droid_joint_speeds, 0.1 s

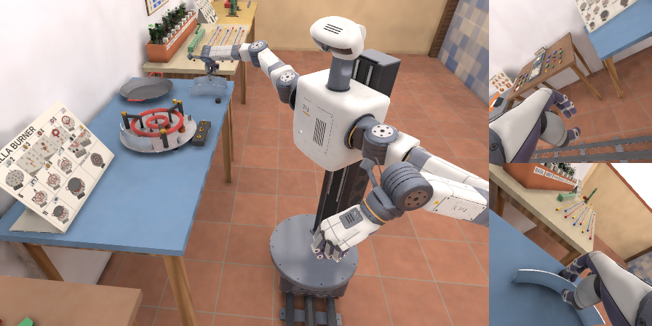R joints 72 106 -92 49 63 -64 80, 93 -951 58, -6 -10 -99, -55 -83 12, 20, tips 14 29 124, 24 64 126, 7 65 125, -10 40 66, -21 39 59. L joints 78 96 -52 117 102 -75 4, 420 410 223, 0 -1 -100, -94 34 0, 25, tips 15 -27 124, 24 -67 126, 7 -67 126, -10 -40 66, -21 -40 60. Torso joints 575. Base. Camera 802 681 819, -39 -68 -63, -86 50 -1

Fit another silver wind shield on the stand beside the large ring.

[0.00, 0.01, 0.00, 0.01, 0.00, 0.00, 0.00, 0.81, 0.005, 0.026, 0.000, 0.000, -0.030, 0.000, 0.000, -0.025, 0.000, 0.000, 0.000, 0.000, 0.000, 0.000, 0.000, 0.00, 0.00, 0.00, 0.00, 0.00, 0.00, 0.00, 0.74, 0.000, 0.000, 0.000, 0.000, 0.000, 0.000, 0.000, 0.000, 0.000, 0.000, 0.000, 0.000, 0.000, 0.000, 0.000, 0.000, 0.000, 0.000, 0.00]
